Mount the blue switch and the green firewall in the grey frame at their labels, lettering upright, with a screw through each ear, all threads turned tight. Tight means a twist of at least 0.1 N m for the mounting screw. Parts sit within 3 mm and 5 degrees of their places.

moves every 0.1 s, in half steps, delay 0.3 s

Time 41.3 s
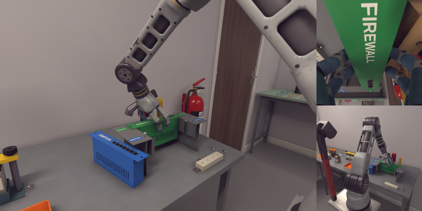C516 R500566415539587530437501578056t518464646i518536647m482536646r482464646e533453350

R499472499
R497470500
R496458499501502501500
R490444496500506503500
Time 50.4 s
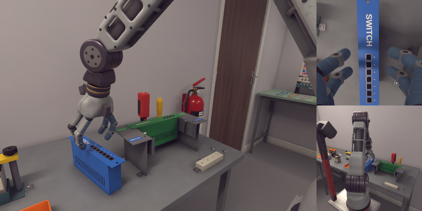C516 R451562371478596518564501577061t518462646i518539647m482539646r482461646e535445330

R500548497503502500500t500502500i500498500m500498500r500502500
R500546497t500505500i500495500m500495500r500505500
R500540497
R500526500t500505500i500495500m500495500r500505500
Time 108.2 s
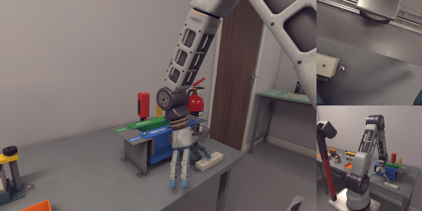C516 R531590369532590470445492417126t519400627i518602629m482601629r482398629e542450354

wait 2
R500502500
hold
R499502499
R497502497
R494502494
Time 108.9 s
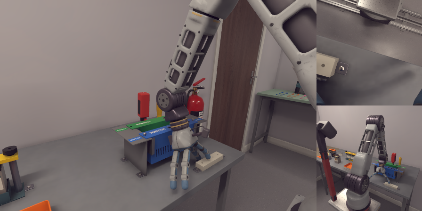C516 R531590369532590470445492417126t519400627i518602629m482601629r482398629e542450355

R490502493
R487502490
R486502489
R484502488
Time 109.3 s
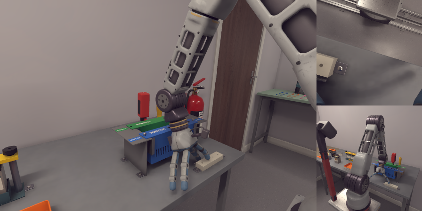C516 R530590368532590470445492417126t519400627i518602629m482601629r482398629e541451355

R481502488
R481502488
R483502486
R483502486
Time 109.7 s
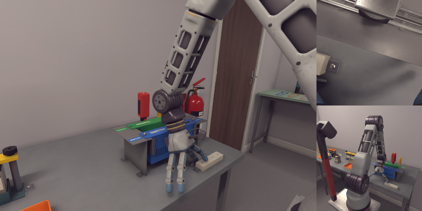C516 R528591366532590470445492417126t519400627i518602629m482601629r482398629e539451354

R483502486
R483502486
R483502486
R481502488
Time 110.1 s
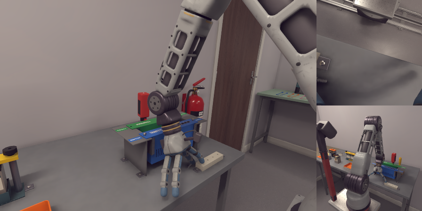C516 R524591364532590471445492417126t519400627i518602629m482601629r482398629e537452352

R481502488
R484502488
R487502490
R490502493
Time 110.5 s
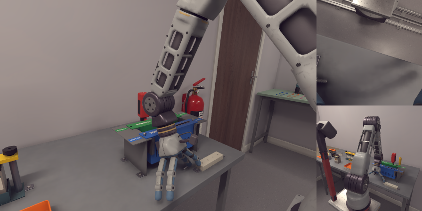C516 R520592361532590471445492417126t519400627i518602629m482601629r482398629e535452350

R493500496
hold
R500500500
hold
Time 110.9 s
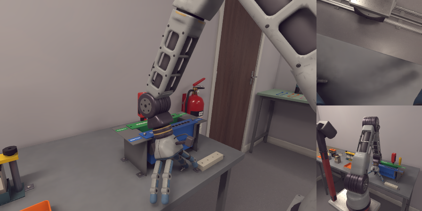C516 R517592359532590471445492417126t519400627i518602629m482601629r482398629e533453349

hold
hold
R503486497
R506472494
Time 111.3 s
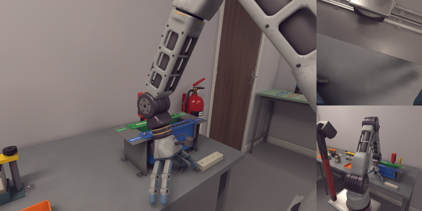C516 R517592358532590470445492417126t519400627i518602629m482601629r482398629e533453349

R507466493501502501500
R504470493
R504482496
R501494499
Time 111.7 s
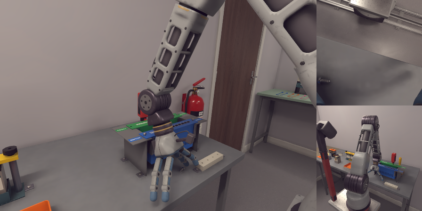C516 R518588358532590471445492417126t519400627i518602629m482601629r482398629e535451348

hold
hold
R501480501500502500500
R506462503501508499500
R520460511506530500500
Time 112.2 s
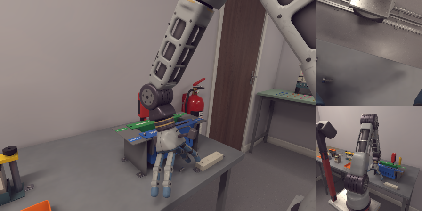C516 R518585357531590471445492417126t519400627i518602629m482601629r482398629e538448345

R534474519508552500500
R547484526510568498500
R551494527507576496500
R554498527506580494500
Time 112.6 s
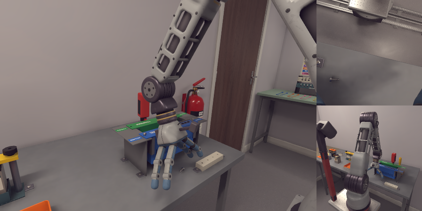C516 R520580358529591470437494422126t519400627i518602629m482601629r482398629e543445343

R554500527503580491500
R554500527498580490500
R553504529496578490500
R547514526494568492500
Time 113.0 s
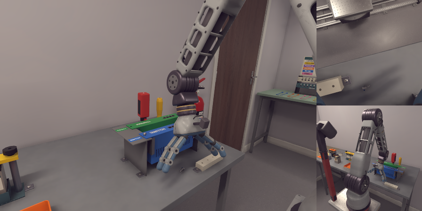C516 R529578363513592464407499464126t519400627i518602629m482601629r482398629e555441346

R537526519493554493500
R521534512496532496500
R510536504499514499500
R501524501
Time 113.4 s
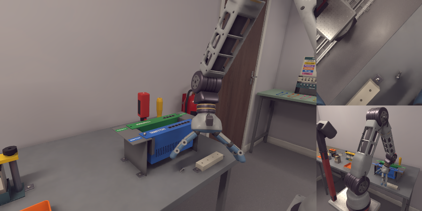C516 R540579368497591459402505518126t519400627i518602629m482601629r482398629e564441351

hold
hold
hold
R500514500
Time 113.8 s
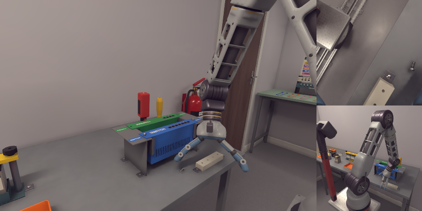C516 R542585370492590457406508533126t519400627i518602629m482601629r482398629e564444358

R501528499
R501534499500500497500
R504528499
R506518497
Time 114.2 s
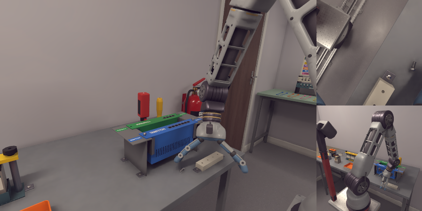C516 R542587370493590457406508533126t519400627i518602629m482601629r482398629e564445359

R513508493
R514502491
R514500491
R513500487
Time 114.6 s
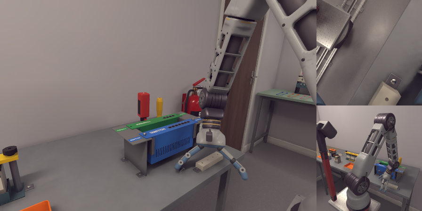C516 R543592369494590457406509533126t519400627i518602629m482601629r482398629e562448363

R511500486
R510500487
R508500486
R508500483
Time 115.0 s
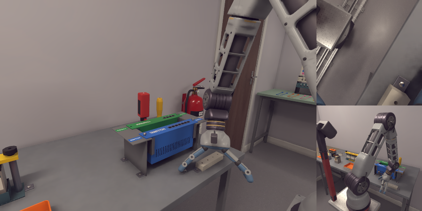C516 R546592367494590458406509533126t519400627i518602629m482602629r482398629e563447363

R505500483
R503500483
R500500483
R498500484
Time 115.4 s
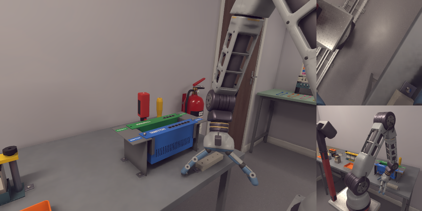C516 R548592364494590458406509533126t519400627i518602629m482602629r482398629e564446362

R497500486
R496500487
R496500490
R496500490
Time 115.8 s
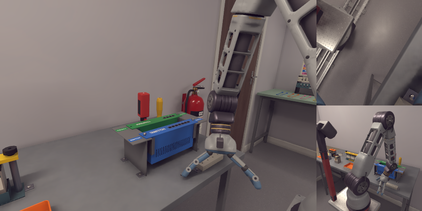C516 R548592361494590458406509533126t519400627i518602629m482602629r482398629e564446360

R497498492
hold
R499500499
hold
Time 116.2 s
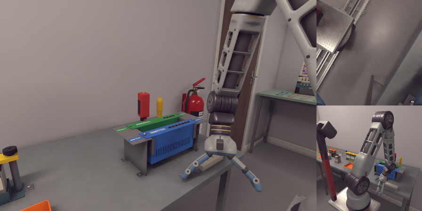C516 R547592358494590458406509533126t519400627i518602629m482602629r482398629e563445359

hold
hold
R500480500
R500462500
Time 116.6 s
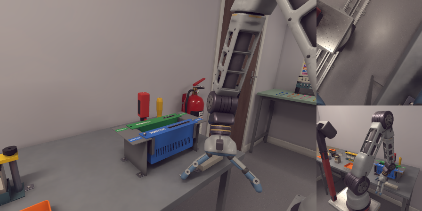C516 R547592358494590458406509533126t519400627i518602629m482602629r482398629e563445359

R500450500
R500456500
R500470500
hold
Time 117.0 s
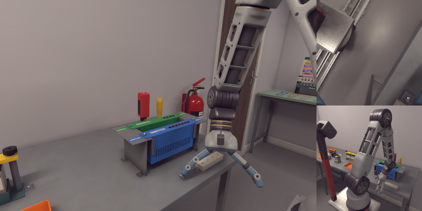C516 R547587358494590458406509533126t519400627i518602629m482602629r482398629e564443355

hold
hold
Rt500500501i500499501m500499501r500501501
Rt500506506i500493506m500493506r500508506
Rt500516514i500483513m500483513r500518513
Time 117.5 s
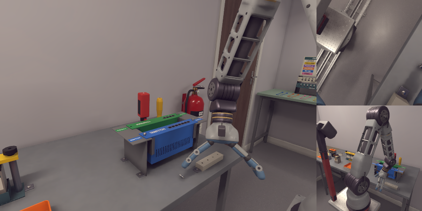C516 R547582358494590458406509533126t519400627i518602629m482602629r482398629e567439349

Rt500524516i500476515m500476515r500524515
Rt500521513i500478512m500478512r500521512
Rt500512507i500486507m500486507r500514507
hold
hold
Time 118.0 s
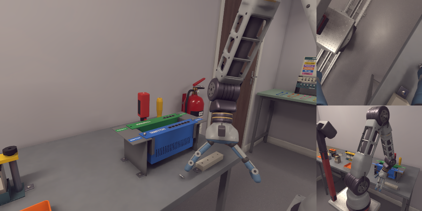C516 R547582358494590458406509533126t519414640i518588640m482588640r482412639e567439349

Rr500501501
R500496500t500504500i500496500m500496500r500505501
R500490500501498501500t500507500i500492500m500493500r500508500
R497486500t500510500i500490500m500490500r500511500
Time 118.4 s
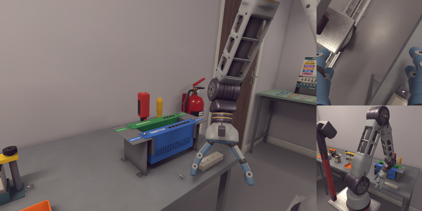C516 R547582358494590458406509533126t519426647i518575646m482574647r482426646e567439349

R497486500t500510500i500489500m500490500r500511500
R497486500500498500500t500509500i500489500m500489500r500511500
R499484501t500506500i500489500m500489500r500511500
R496486501501496501500t500505500i500489500m500489500r500511500
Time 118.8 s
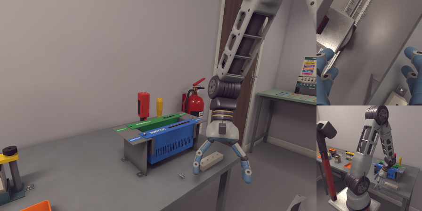C516 R547580358493591458406508532114t519435647i518565647m482565647r482436647e568438347

R492492503506492503500t500505500i500489500m500489500r500511500
R487496502507486504500t500507500i500489498m500489498r500511497
R486496503507484504500t500508499i500488493m500489493r500512492
R485496505507484504500t500508499i500488488m500489489r500511488
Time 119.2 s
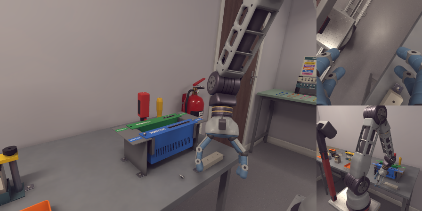C516 R546577358494591459405507530092t519444647i518552647m482552647r482449647e569437344

R485496505510484504500t500509497i500489486m500489486r500511486
R485498505510484504500t500509494i500490490m500490490r500510491
R483500503509482506500t500509491i500490495m500490494r500510495
R480504506509482506500t500509488i500490499m500490498r500510499
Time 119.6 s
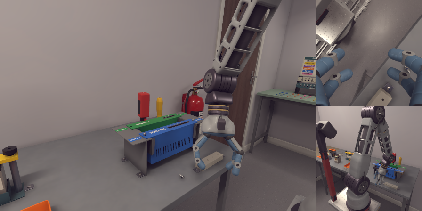C516 R543577359496593463402503519067t519453646i518536638m482537639r482464637e568436342

R480504506510480504500t500510490i500495500m500494500r500505500
R480506506511480503500t500509494i500495500m500495500r500505500
R480506506510480504500t500508497i500496500m500495500r500504500
R482506505509480503500t500506499
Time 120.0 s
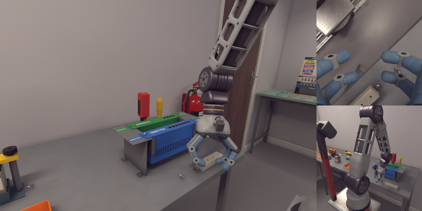C516 R539577361497595469400499507043t519465635i518524631m482525631r482476631e567436339

R482504505509478503500t500505500
R480504506511478503500t500506500
R480506506511480503500t500502499i500497498m500497498r500503498
R480506506510480501500t500501500i500499500m500499500r500501500
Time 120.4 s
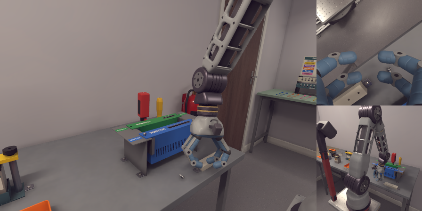C516 R536578362499597475400497492029t519475631i518520631m482520631r482480631e564436338

R480506506507480501500
R482506505507480501500t500502499i500497499m500498499r500502499
R482506505509480503500t500502500i500501500m500501500r500499500
R483508503510482501500
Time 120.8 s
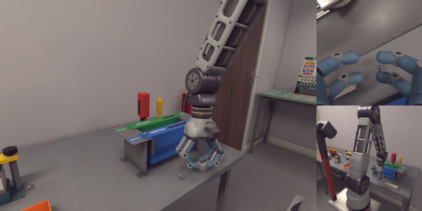C516 R532579363501598483403497476024t519478630i518519630m482518630r482482630e562436337

R486512503507486501500m500502501r500498501
R489514503506488500500
R489514503506488500500
R489514503506488500500
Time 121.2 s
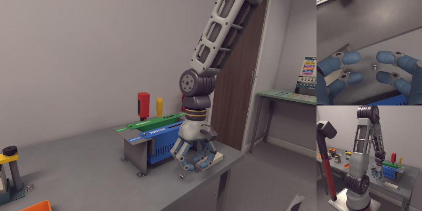C516 R528581364502599488407497463023t519480630i518519630m482519630r482481630e559437337

R489514503504488499500
R492514503503490500500
R496514501
R500512500
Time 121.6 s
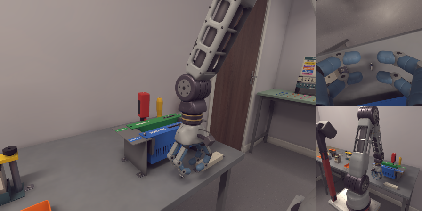C516 R526584365503600492411499455023t519480631i518519630m482519630r482481630e556438338

R500512500501500499500
R500512500
R500512500500498500500
R500510500
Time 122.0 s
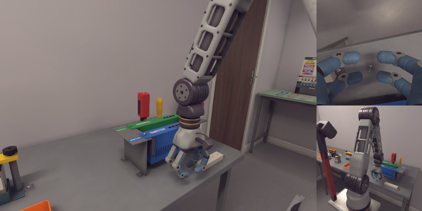C516 R525586365503600493412499452023t519480631i518519630m482519630r482481630e553439340

hold
hold
hold
R500512500
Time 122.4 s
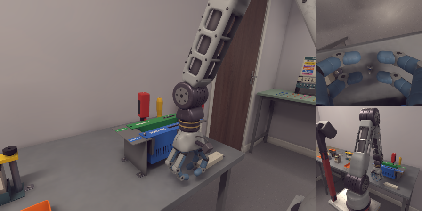C516 R525589365503600493413500451023t519480631i518519630m482519630r482481630e551441341

R497526500501502501500t500502500i500499500m500498500r500502500
R497534500t500506500i500495500m500495500r500505500
R497532500501502499500
R499520501501502499500i500495500m500495500r500505500
R500508500500502500500t500503500i500495500m500495500r500505500
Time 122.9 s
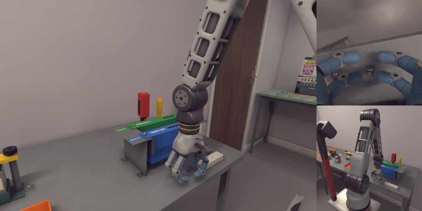C516 R525591366503600494412500452023t519481631i518519630m482519630r482481630e550442343

Ri500495500m500495500r500505500
R500500500t500503500i500495500m500495500r500505500
Rt500503500i500495500m500500499r500500499
Rt500504500i500495500m500501500r500499500
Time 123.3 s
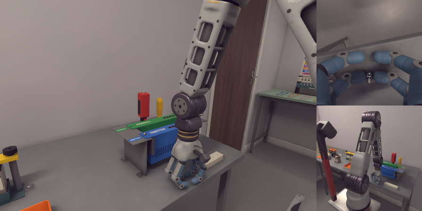C516 R524595366503600494412500453011t519486631i518514630m482513631r482487631e546444346

Rt500504500i500495500
Rt500504500i500496500
Rt500504500
Rt500500499i500498499m500497499r500503499
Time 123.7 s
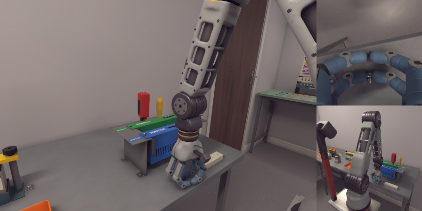C516 R524595366503600494412500453002t519490631i518508630m482512631r482488631e546444346

Rt500500498i500497498m500496498r500504498
Rt500502498i500496497m500495498r500505498
R500496500i500496498
R499484501501498499500
R496468501503494497500t500502499
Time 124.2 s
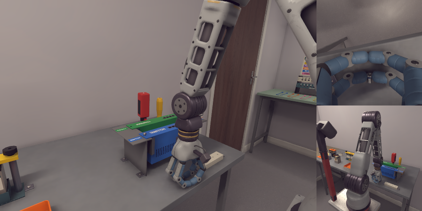C516 R524595366503600494412500453000t519492630i518505631m482511630r482489630e546444346

R489450506506484491500
R482440510510470484500
R472430515515458476500
R465424519516452469500
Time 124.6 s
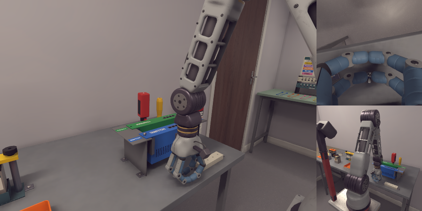C516 R524591366505600496413502451000t519493631i518505630m482511630r482489630e548443344

R464422520515450464500
R466426520512450464500t500501499
R468432519508454466500i500497499
R471438516505460466500
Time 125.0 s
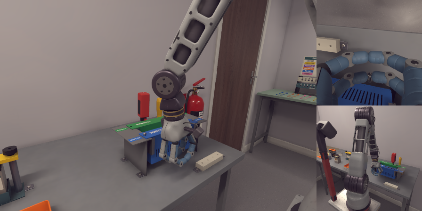C516 R518576370522597509434522428000t519493631i518505630m482511630r482489630e550439334

R471440516504460465500
R469436518504460462500i500498498
R465432519501458456500
R464432520499458452500
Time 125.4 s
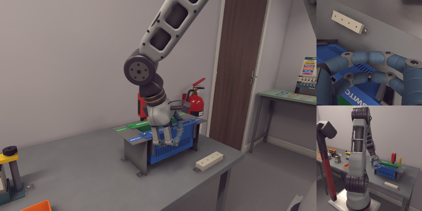C516 R512562374539589524467538414000t519492631i518505631m482511630r482489630e547439329

R461440523496460449500
R457452528495462448500
R451468531492466445500
R448482533491468444500
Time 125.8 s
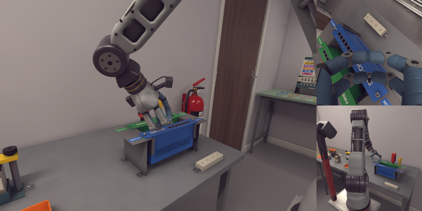C516 R506548379555574539507542410000t519492630i518505630m482511630r482489630e540441327

R443500539489470442500
R438514541488474441500
R436526544488478441500
R437532542488480444500
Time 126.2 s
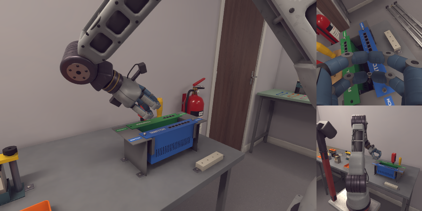C516 R496540385569552550543527414000t519492630i518505630m482511630r482489630e526450329

R447534538489486454500
R458534529492490465500
R474534522495494479500
R486532514
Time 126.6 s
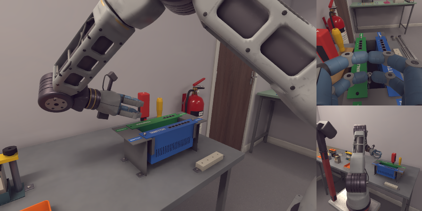C516 R483545394577527558561497421000t519492630i518505630m482511630r482489630e508468334

R496520507500500497500
hold
hold
hold
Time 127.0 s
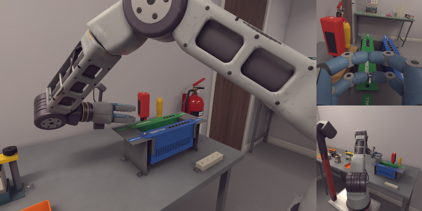C516 R478551399578519560562487423000t519492630i518505630m482511630r482489630e499480337

hold
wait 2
R499500499506492500500
R499500496511486497500
R498500493517480497500t500501499
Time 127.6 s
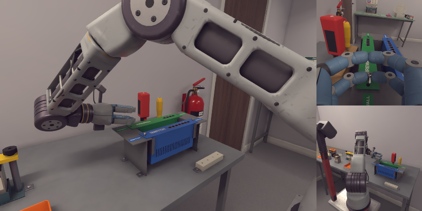C516 R478551399578518560562487423000t519492630i518505630m482511630r482489630e499481338

R497502494518478495500
R498500493518480495500
R499502496513486496500
R499500499508492497500
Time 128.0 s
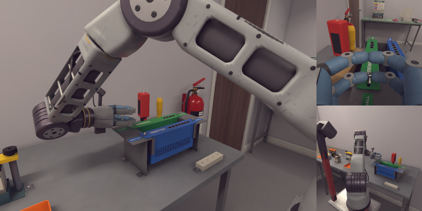C516 R477551398572512569570492429000t519492630i518505630m482511630r482489630e499480335

hold
R500500500
hold
hold
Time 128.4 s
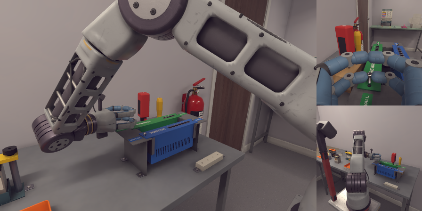C516 R477551397565504576576496435000t519492630i518505630m482511630r482489630e498480333

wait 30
R499506499
R499510499
R500512500
R501508501
R503506503
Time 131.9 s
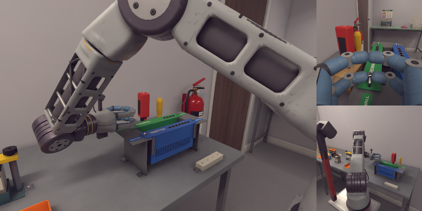C516 R477551397565504576576496435000t519492630i518505630m482511630r482489630e498480333

R503506503
hold
R500504500
R499506499
